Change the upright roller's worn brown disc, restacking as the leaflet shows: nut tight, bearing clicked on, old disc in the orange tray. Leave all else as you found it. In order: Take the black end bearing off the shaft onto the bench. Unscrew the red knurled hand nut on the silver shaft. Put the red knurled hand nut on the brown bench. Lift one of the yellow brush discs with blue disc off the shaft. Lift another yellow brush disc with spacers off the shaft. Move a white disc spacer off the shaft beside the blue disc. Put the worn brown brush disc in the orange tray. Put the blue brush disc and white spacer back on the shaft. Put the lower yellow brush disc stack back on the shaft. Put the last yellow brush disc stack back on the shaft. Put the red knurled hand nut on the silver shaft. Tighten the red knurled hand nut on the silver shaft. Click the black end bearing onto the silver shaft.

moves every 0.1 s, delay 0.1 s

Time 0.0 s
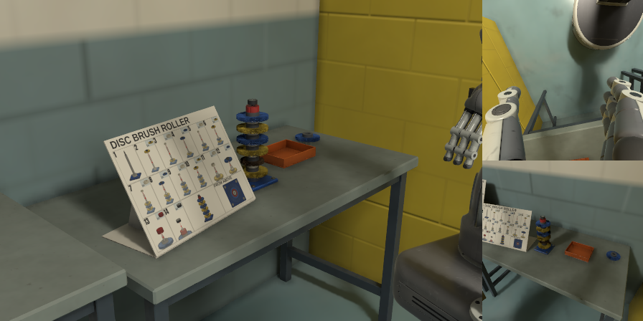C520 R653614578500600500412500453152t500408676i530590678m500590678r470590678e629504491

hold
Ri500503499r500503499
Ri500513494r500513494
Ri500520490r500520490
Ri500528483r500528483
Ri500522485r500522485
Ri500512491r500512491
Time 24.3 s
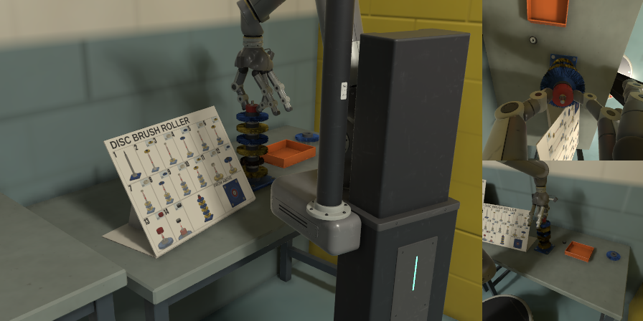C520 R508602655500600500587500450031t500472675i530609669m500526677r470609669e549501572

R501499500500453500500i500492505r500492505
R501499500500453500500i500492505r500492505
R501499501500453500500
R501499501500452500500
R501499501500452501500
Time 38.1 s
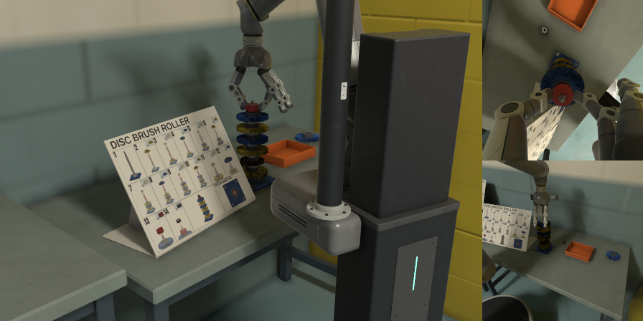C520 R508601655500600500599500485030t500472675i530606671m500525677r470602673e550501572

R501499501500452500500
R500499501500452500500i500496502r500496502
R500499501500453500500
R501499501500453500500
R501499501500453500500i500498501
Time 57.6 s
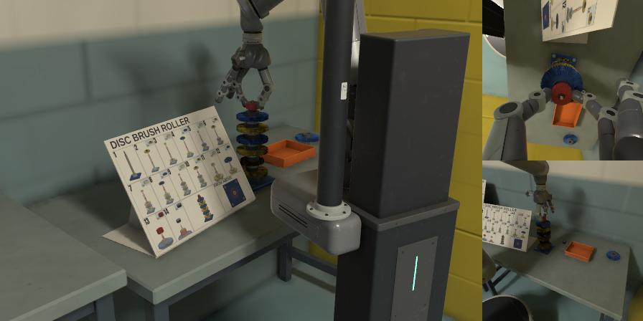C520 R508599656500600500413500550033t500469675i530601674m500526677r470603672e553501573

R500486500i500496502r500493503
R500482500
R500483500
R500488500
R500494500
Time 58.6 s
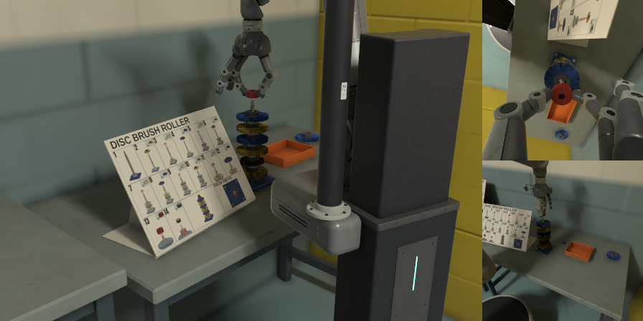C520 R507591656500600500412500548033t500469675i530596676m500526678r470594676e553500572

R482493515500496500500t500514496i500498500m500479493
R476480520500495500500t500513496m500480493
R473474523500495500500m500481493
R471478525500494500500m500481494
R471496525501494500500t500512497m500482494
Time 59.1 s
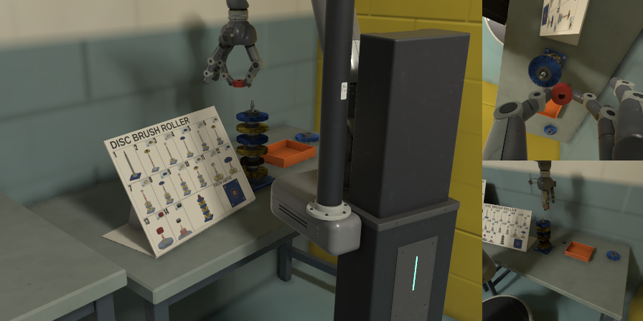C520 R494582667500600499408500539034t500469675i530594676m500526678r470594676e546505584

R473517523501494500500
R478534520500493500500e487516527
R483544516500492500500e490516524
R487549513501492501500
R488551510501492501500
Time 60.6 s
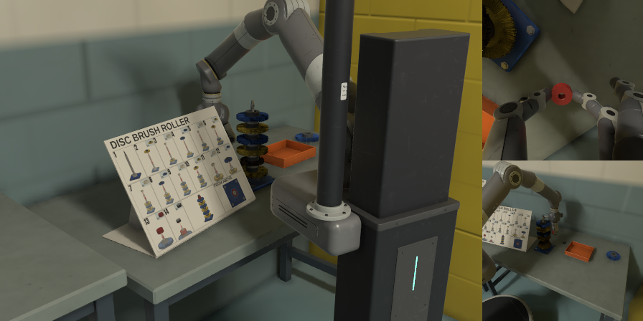C520 R476654684500600499400500504034t500469676i530594676m500526678r470594676e528535617

R501520500
R500512499
R501506500
hold
hold
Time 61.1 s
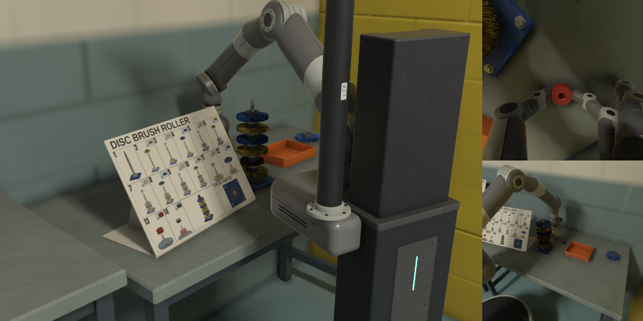C520 R476660684500600500400500503034t500469676i530594676m500526678r470594676e527537619

hold
Rt500506499m500491498
R500499500t500499500m500499500
Rt500499500m500501500
Rt500497500m500503500
Rt500497500m500503500
R500499500t500492500i500509496m500509500r500509496
R500492500t500485500i500516491m500517500r500519490
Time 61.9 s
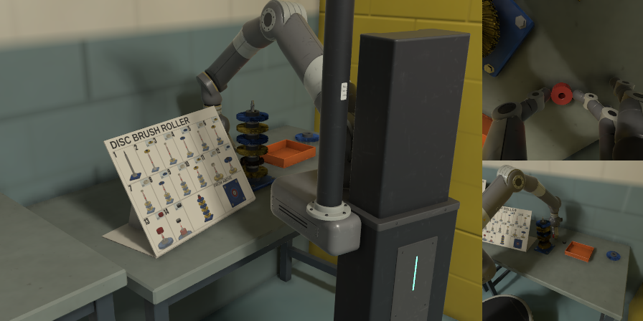C520 R476660684500600500400500503044t500464676i530596675m500531678r470596675e527537619

R501485500500501500500t500478500i500521488m500523500r500520489
R506478503500505500500t500473500i500519487m500526500r500516489
R512473507500510500500t500473500i500515490m500526500r500512491
R521468511499516500500t500482499i500509493m500518499r500509493
R529465515499522500500i500505496r500506495
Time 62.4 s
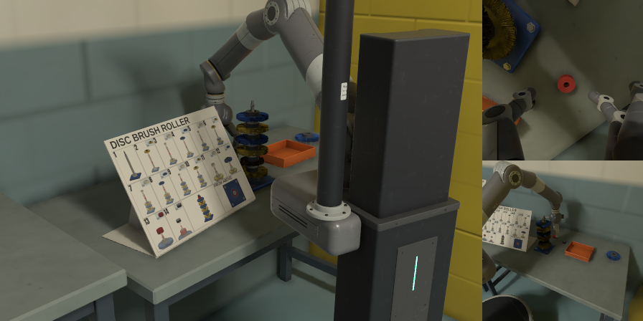C520 R481647687500600500402500518111t500432676i530622659m500566679r470622660e531531615

R533464515500525500500i500502498r500503497
R532464513500526500500m500501500
R529464509500526500500t500499500
R527465507499526500500
R526465503499526499500
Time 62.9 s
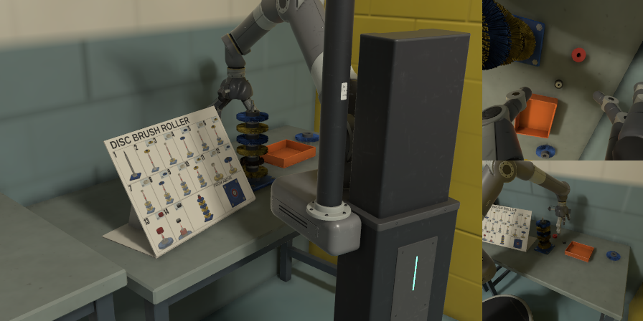C520 R498627693499600500422499563118t500429676i530624657m500570678r470624657e538522609

R524464501500526499500
R522463498500526500500
R520463494499525500500
R518464491499525499500
R515464487500526499500
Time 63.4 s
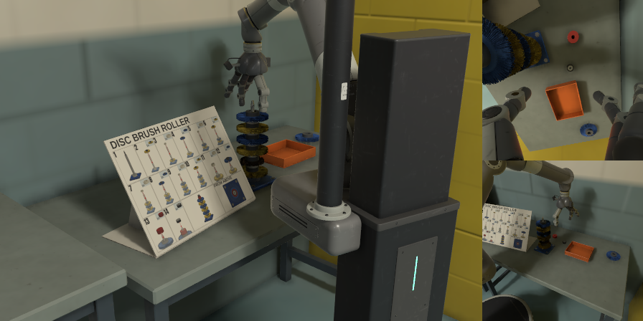C520 R510607691500600500462500592118t500428676i530624657m500570678r470625657e542515600

R512464482500526500500
R509465477499525500500
R505467473499525499500
R501471468499526499500
R496477462499526500500
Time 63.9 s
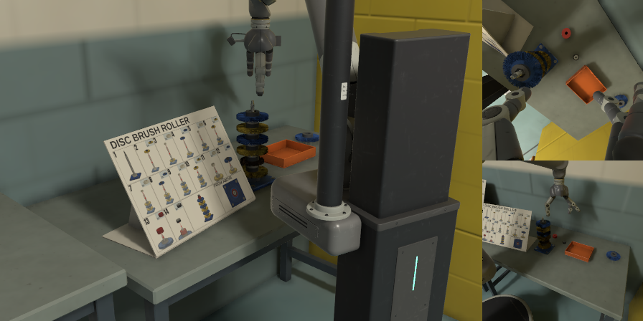C520 R514588677500600500512500599118t500428676i530624657m500570678r470625657e547506585

R492485458499525500500
R489501459499524499500
R488517462499524499500
R490532473499522500500
R494541485499518500500
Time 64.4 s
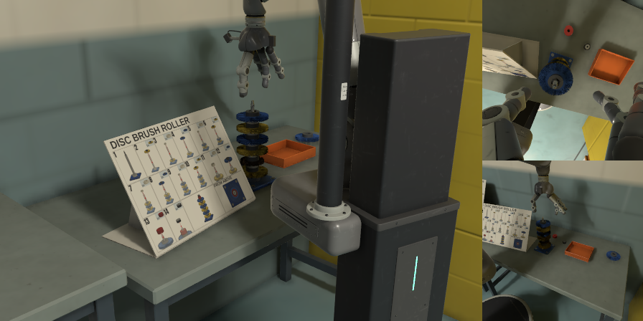C520 R509592657500600500556500583118t500428676i530624657m500570678r470625657e551501571

R498542495500511500500
R499538499
R500534499
R500531500
R500524500
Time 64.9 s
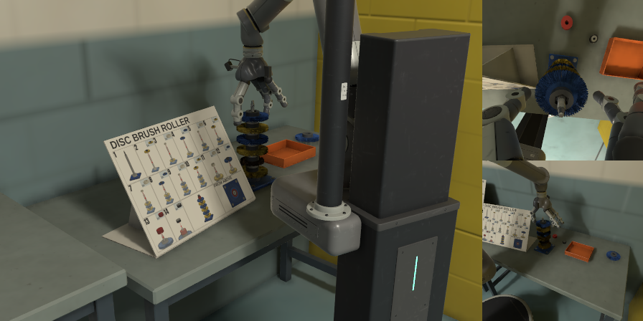C520 R508613656500600500563500577118t500428676i530624657m500570678r470625657e547502575

R500515500
R501507499
R501502500500500500500
hold
hold
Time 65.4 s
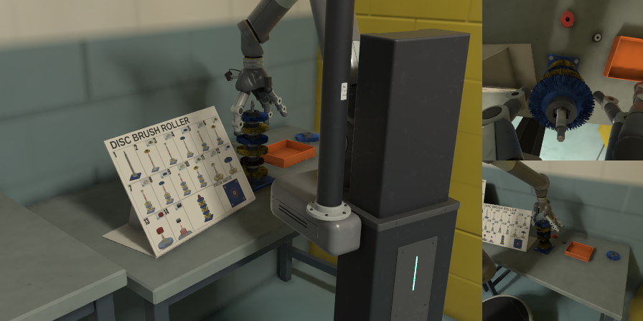C520 R508617656500600500563500577118t500428676i530624657m500570678r470625657e546503576

Rt500505500m500496500
Rt500513500m500488500
Rm500488500
Rm500488500
Rt500502500m500488500
Rt500495501i500499501m500497500r500499501
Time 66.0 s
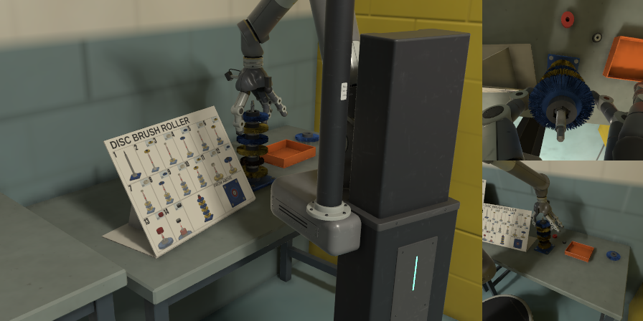C520 R508617656500600500563500577096t500438676i530624657m500557678r470625657e546503576

Rt500500501i500495505m500492500r500494505
Rt500507501i500493506m500487500r500493506
R499499499i500493506m500485499r500492506
R499496499t500513500i500492506m500480498r500492506
R499491500i500492506r500492506
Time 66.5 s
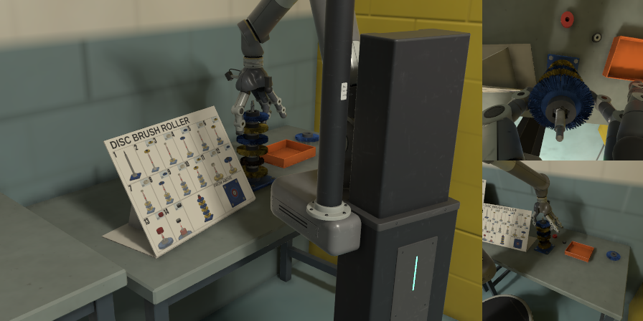C520 R508617656500600500563500577094t500437676i530618663m500554678r470617663e546503576

R500482500i500492506r500492505
R500475499i500492505r500492505
R500469499i500492505r500492505
R499466500r500492505
R499466500i500494503r500492505
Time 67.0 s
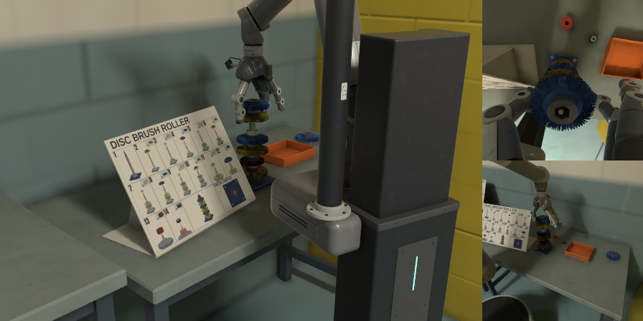C520 R508604656500600500563500577093t500438676i530605671m500554678r470605671e550501572

R500468500r500492504
R500475500i500496502
R500484500i500495502
R500493500r500498501
hold
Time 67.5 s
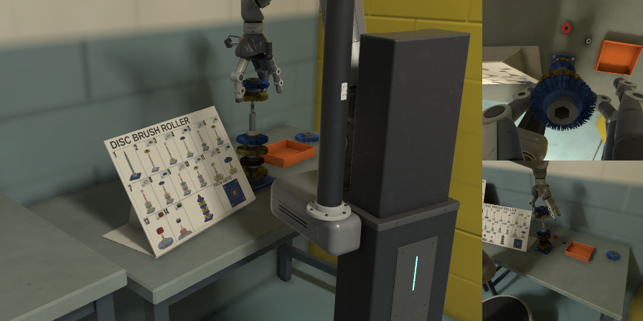C520 R508591656500600500563500577093t500438676i530598675m500554678r470596676e551500569

Ri500497501
hold
R501500500
R507502501t500513500m500479498
R514503503
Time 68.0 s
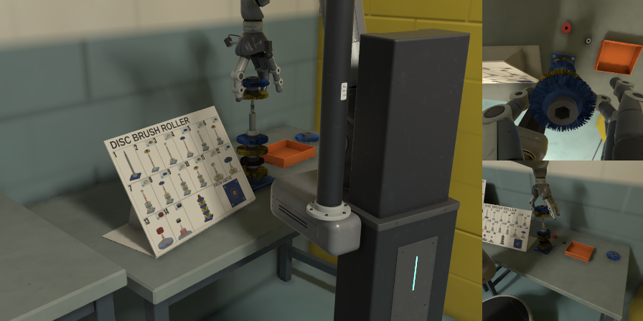C520 R508591656500600500563500578093t500437676i530594676m500553678r470595676e552500569

R524493504500499500500
R533480505500498500500
R539473506
R542477506500499500500
R540495506500498500500
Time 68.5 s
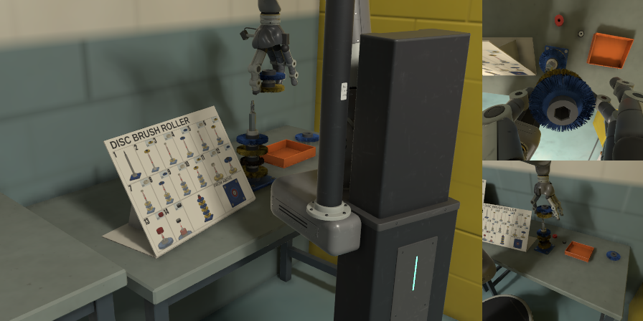C520 R525583658500600500562500579093t500437676i530594676m500553678r470595676e558499565

R538514506499498499500
R533532506499498499500
R527543505500498500500
R521547502500498500500
R518549502501498499500
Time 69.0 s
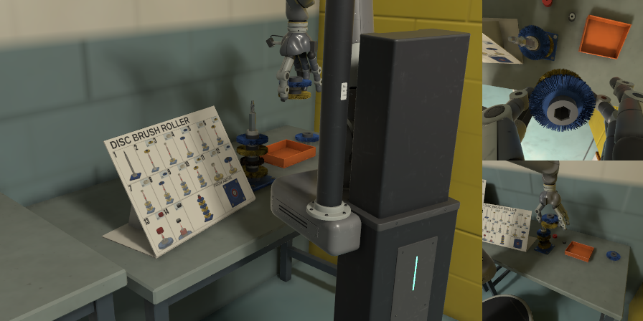C520 R543597661499600499558501581093t500437676i530594676m500553678r470595676e558500569

R515551502501498500500
R514551502501498500500
R512551502501498500500
R510551501
R510552501501498500500
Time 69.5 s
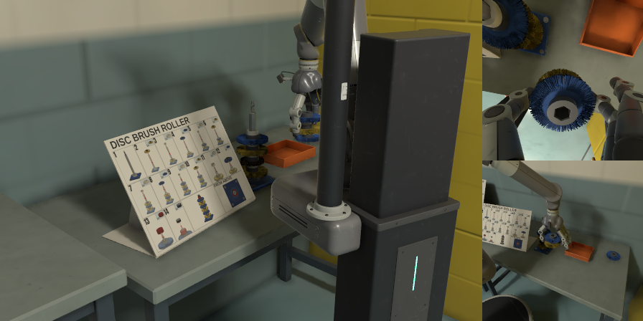C520 R551625662500600499555501584093t500437676i530594676m500553678r470595676e554503581

R509551501
R506549501501499500500
R504544500501499500500
R502537500
R500529500
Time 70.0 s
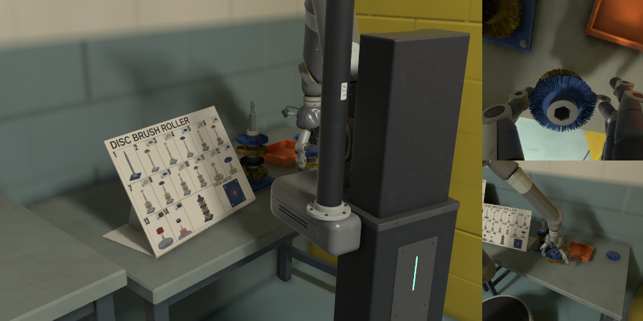C520 R555652662500600499553501585093t500437676i530594676m500553678r470595676e551511597

R500520499
R500512499
R500505500
hold
hold
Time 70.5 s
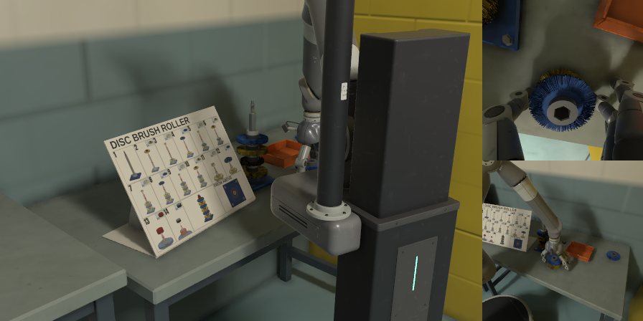C520 R555660662500600500553500585093t500437676i530594676m500554678r470595676e550513601

Rt500507500m500490499
R499500500t500501500m500499500
Rt500498500m500501500
R500499500t500497500m500502500
Rt500496501m500503500
R500498500t500491501i500509496m500510500r500508496
R500493500t500490500i500519490m500514500r500517491
R500485500i500520489r500523486
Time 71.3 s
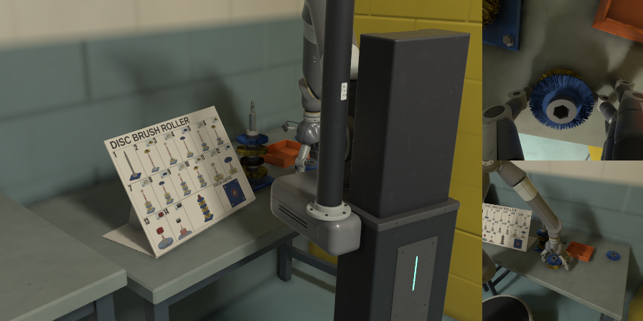C520 R555659662500600500553500585108t500430677i530599674m500561678r470599675e550513600

R500474500t500497499i500517488r500519487
R500467501t500501499i500513490
R498469505499500499500t500503499r500507494
R494477512498500498500i500506495r500505496
R485482526496501495500
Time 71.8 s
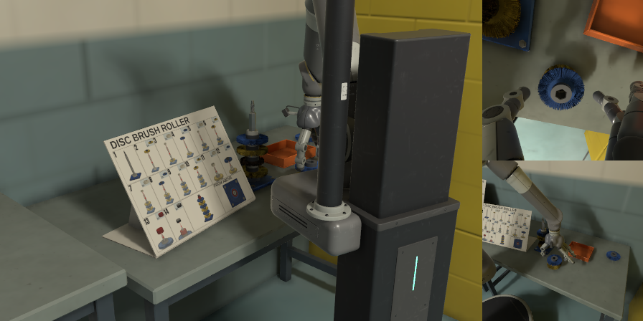C520 R554644664501600500553500585119t500427676i530623659m500569678r470622659e551508592

R478484537495502493500
R471486541495502492500
R467487539495502492500r500502498
R462488536494502491500r500502498
R458489531494502491500
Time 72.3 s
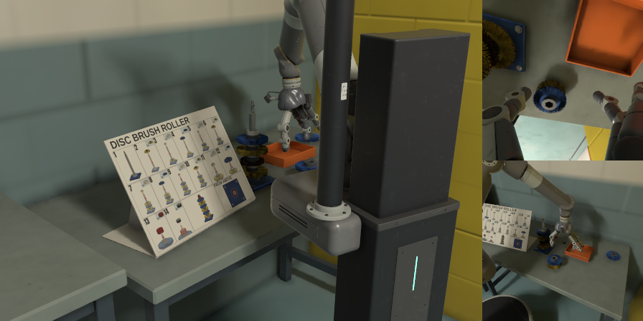C520 R541636683513599490556500583118t500429676i530624657m500569678r470623658e537520606

R453491523494502491500
R450492514494502490500
R448494502494502490500
R448497491493502491500
R452499480493502492500
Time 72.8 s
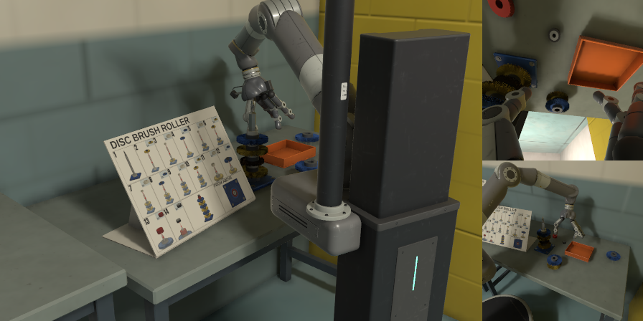C520 R515631691530593478560500580118t500429676i530624657m500570678r470623659e520539616

R456501472493502492500
R461502465494502492500
R468504462494502493500
R481505465495501495500
R495505472496501497500
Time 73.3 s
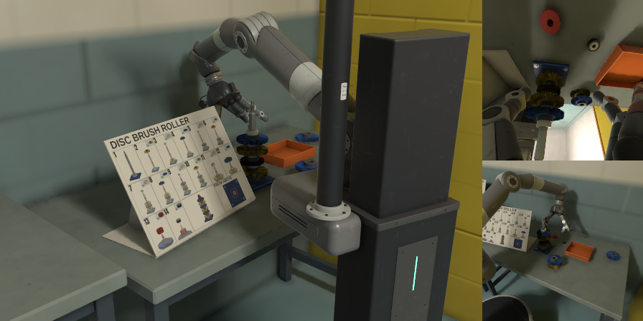C520 R494631674542585467563499578118t500429676i530624657m500570678r470623659e508545611

R511506476
R522508478
R526508479
R524507480
R518505485500500499500
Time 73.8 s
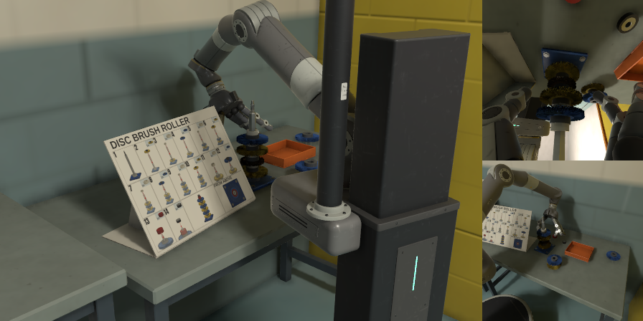C520 R502635661543583465563500577118t500429676i530624657m500570678r470623659e511534604

R512503491
R506501496
R502500499
hold
hold
